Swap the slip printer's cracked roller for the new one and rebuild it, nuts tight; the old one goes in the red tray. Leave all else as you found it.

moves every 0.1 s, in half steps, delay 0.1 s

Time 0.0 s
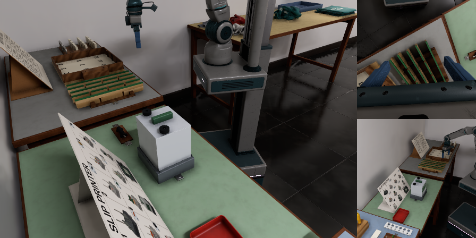C533 R452587543500600500516500401110e528490567

hold
B499500503
B496500510
B492500520
B488500532
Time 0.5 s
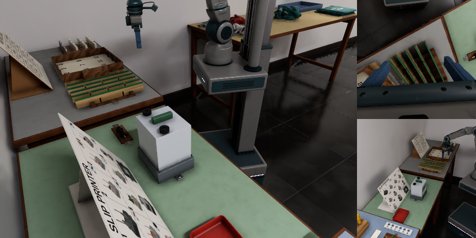C533 R453587541501600500518500402110e528490567

B485499543
R502500499 B481499552
B478499560
R502500499 B475498565
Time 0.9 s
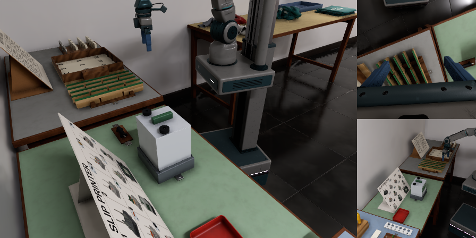C533 R465587529501600500529500404110e535490564

B473498573
R502500499 B471498578
R502498499 B469498582
B468497586
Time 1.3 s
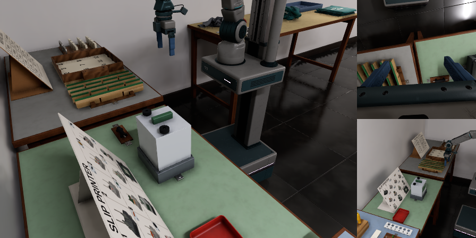C533 R489587512500600500548500413110e549490561

B467497587
B467497587
B468497584
B469497583
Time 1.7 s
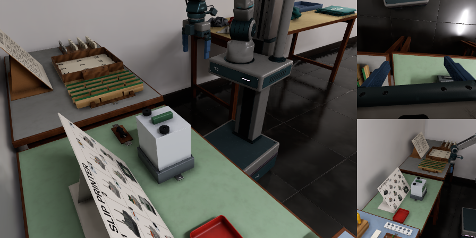C533 R521587499500600501568500427110e567490561

B471497578
B472498572
B474498566
R498500501 B477498559
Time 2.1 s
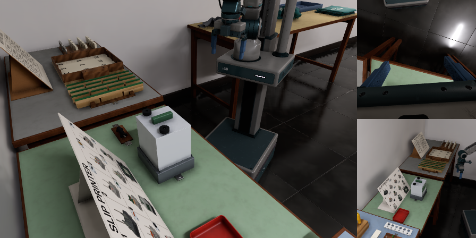C533 R551587494500600501583500444110e583490565

B481498553
B484499543
B487499533
R498500501 B491499523
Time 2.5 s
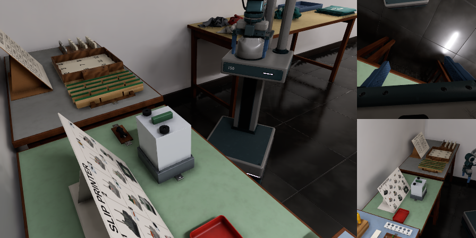C533 R571587494500600501590500456110e593490570

R497500499 B496499513
B502499507
R497502499 B511499509
B523500518
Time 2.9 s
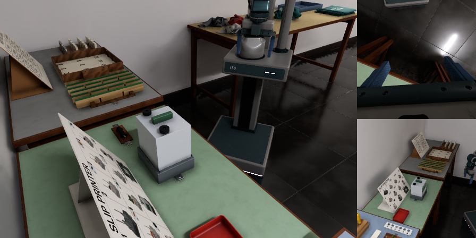C533 R575586495500600500591500459110e596490571

B535500530
B547501541
R501500497 B556502547
R501500497 B563503553
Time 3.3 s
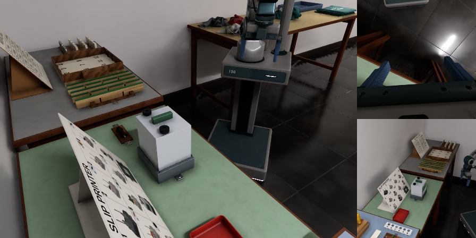C533 R577587479500600500594500465110e593490559

B567504556
R503500501 B570504557
B570505556
B568504552
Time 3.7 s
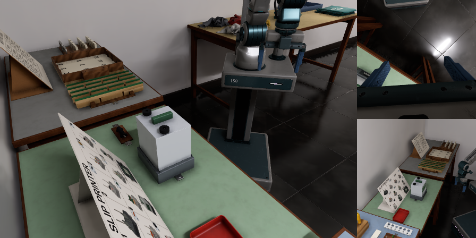C533 R586587451500600500598500479110e591490533

B563504548
B556503541
B546503535
B535502525
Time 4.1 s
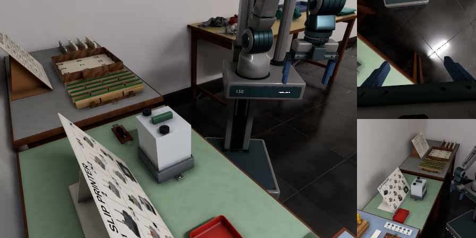C533 R599587426500600501600500492110e592490508

R498498501 B523502515
R497498502 B511502504
B504502495
B504501484
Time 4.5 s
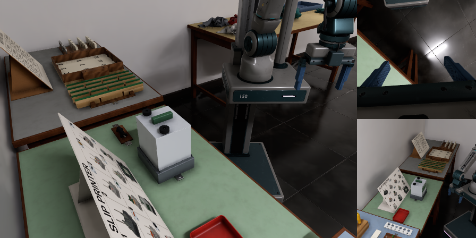C533 R603587418500600501600500496110e593490497

B508501473
R498502497 B512501460
B515501450
R497500499 B519500439
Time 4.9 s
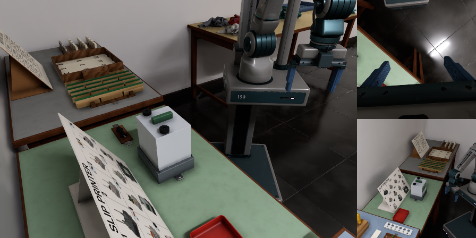C533 R593587414500600500599500489110e591490495

B521500430
B524500421
B525499415
R498498501 B527499409
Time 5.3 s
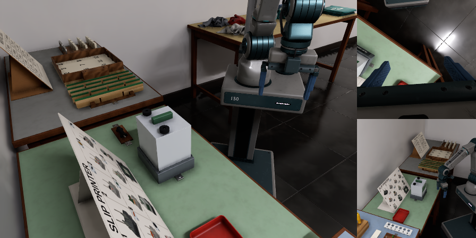C533 R570587407500600500596500471110e582490487

R497500499 B527498404
B528498404
B527498405
B527498410
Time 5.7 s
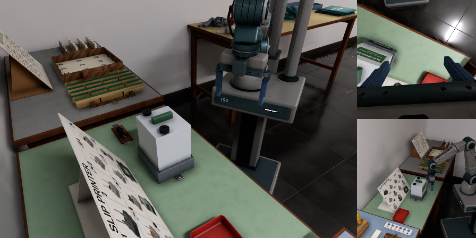C533 R537587405500600501586500449110e569490479

B525498414
B524498420
B521498428
B519499438
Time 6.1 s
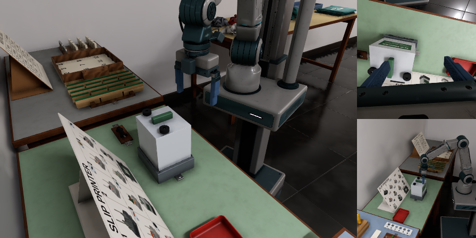C533 R508587409500600500573500432110e555490475

B515499450
R503500501 B512499462
B508499474
B504500487
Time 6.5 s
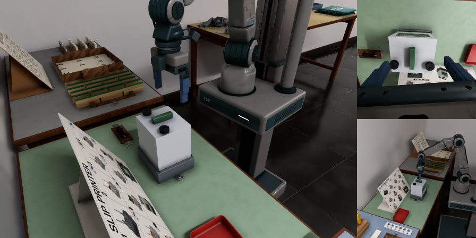C533 R492587415500600500563500423110e546490474

R503500498
hold
hold
hold
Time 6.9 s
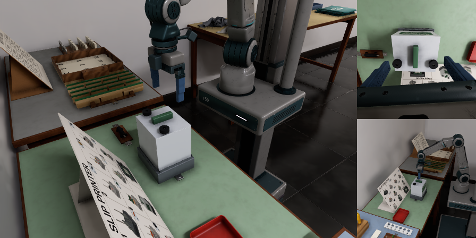C533 R490587416500600500562500422110e544490474

hold
hold
hold
R494492502500540500495
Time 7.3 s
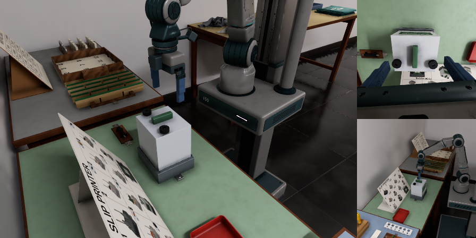C533 R491587415500600500562500422110e544490474

R489486505500582500485
R481488508500608500500
R475494510500612500488
R469500511499614498500
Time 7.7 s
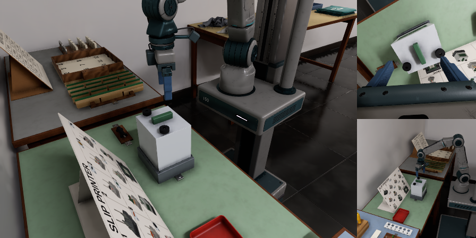C533 R488585416500600500512500401083e544490474

R466504513499614498487
R465508516500614500500
R464510515500614500488
R466512513500614500500
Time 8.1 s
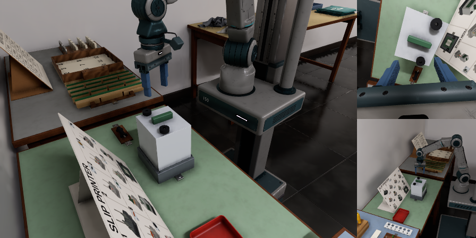C533 R481586419501600500437501422058e543491472

R466512513500616500490
R468516514500616500500
R472518512500614500496
R478520510501606502500
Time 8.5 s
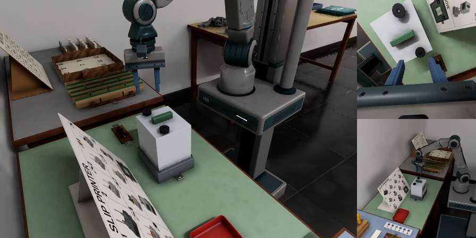C533 R474589422501600499400501492044e540492468

R484520506501594502500
R492514503500560500500
R498506501500524500500
hold
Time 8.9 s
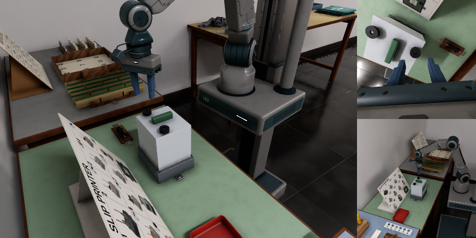C533 R472592423500600500411500545044e539494464

R500500500
hold
R500518500
R503548498
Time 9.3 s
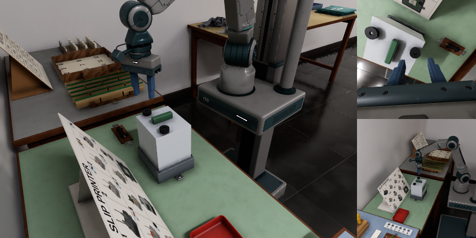C533 R472592423500600500411500545044e539494463

R505572497
R503580498
R500562500
R498532501
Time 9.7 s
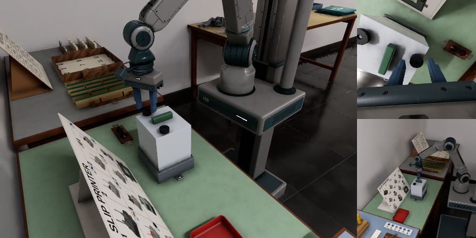C533 R473606422500600500411500545044e536497458

R500508500
hold
R500498500500500500460
R500498500500500500460
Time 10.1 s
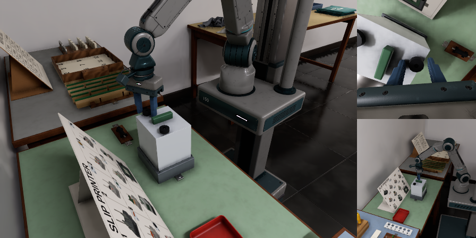C533 R472608422500600500411500545044e535498457

R500500500500500500464
hold
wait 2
R500500500500454500500
R500500500500408500500
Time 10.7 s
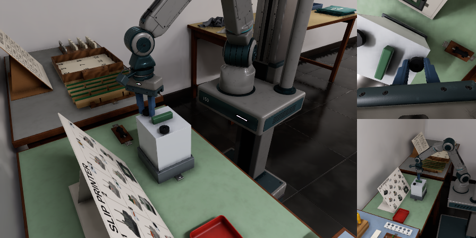C533 R472608422500600500410500543029e535498457

R500500500501382502500
R498500501501380502500
R498500501501380502500
R498500501500380500500
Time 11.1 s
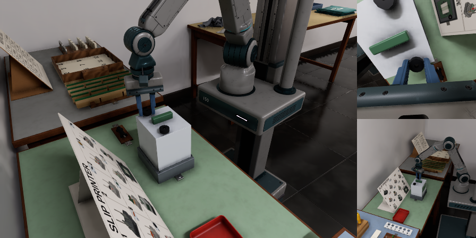C533 R473608422500600500406500465029e532497460

R498500501500380500500
R498500501500380500500
R498500501501380502500
R498500501501380502500
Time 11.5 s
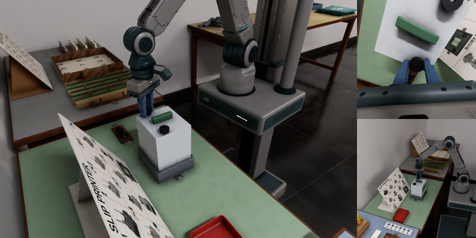C533 R473608422500600500463500407029e529497464

R498500501500380500500
R498500501500380500500
R500500500500380500500
R500500500500380500500
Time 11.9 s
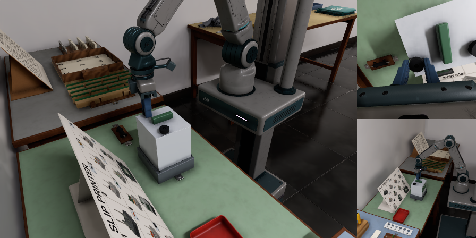C533 R473608422500600500545500411029e526496468

R500500500500380500500
R498500501500380500500
R498500501501382502500
R498500501501380502500
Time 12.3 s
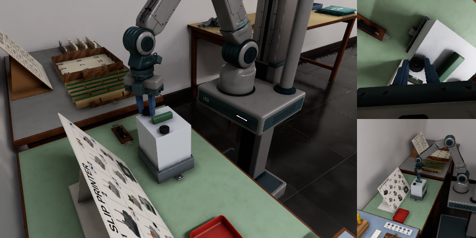C533 R473608422500600500596500474029e524496471

R498500501501380502500
R498500501501380502500
R498500501501380502500
R500500500501380502500
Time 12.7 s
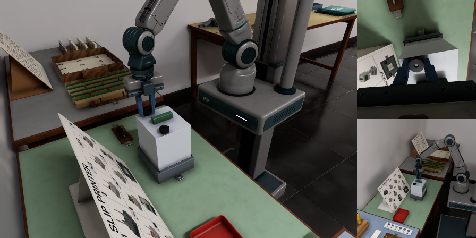C533 R472608422501600500584499554029e520497475

R500500500500380500500
R500500500500380500500
R500500500500380500500
R498500501500388500510
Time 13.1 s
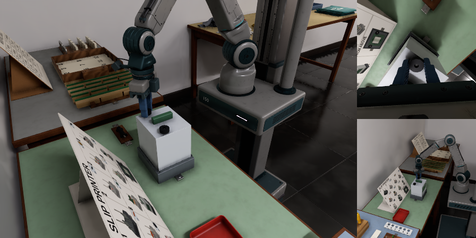C533 R472608422500600500516500599029e517498479

R498500501500428500508
R500500500500470500500
R502500499
R503500501500508500500
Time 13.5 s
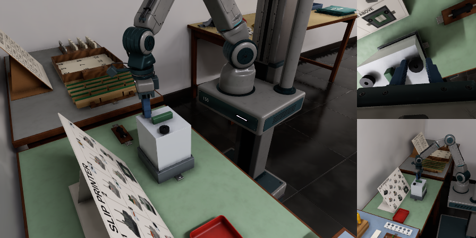C533 R472608422500600500473500596037e514499482

R501500502500548500500
R500500500500590500500
R499500498500614500500
R500500500500620500500
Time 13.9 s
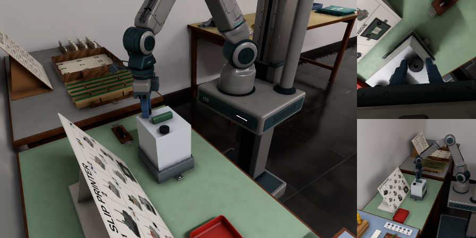C533 R472608422500600500514500599037e516498480

R500500500500620500500
R500500500500620500500
R500500500500620500500
R500498500500620500500
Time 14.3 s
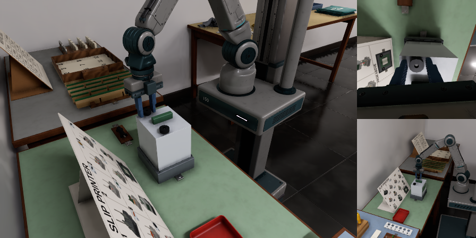C533 R472608422500600500583500556037e520497476

R500498500500620500500
R500500500498620501500
R500500500500618500500
R500500500500618500500
